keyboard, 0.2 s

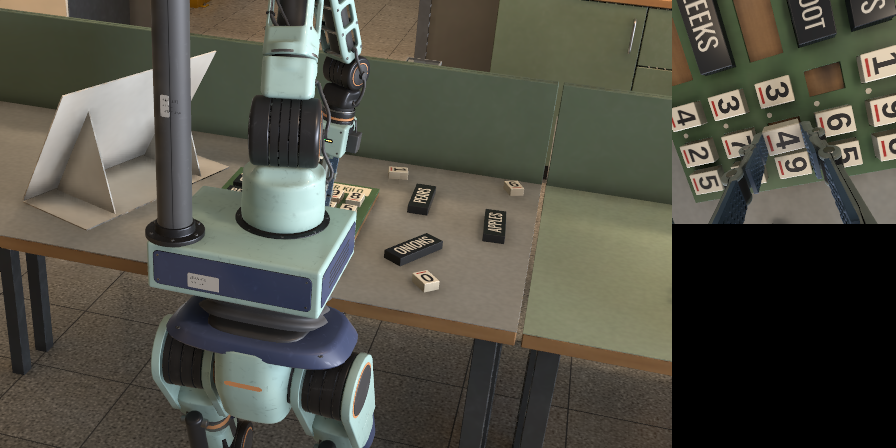R 15 794 1663, -12 99 -5, 24 8 97, 43. Base. Camera 850, 3 45 89, 100 -6 0

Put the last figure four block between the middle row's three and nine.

> f7 x9
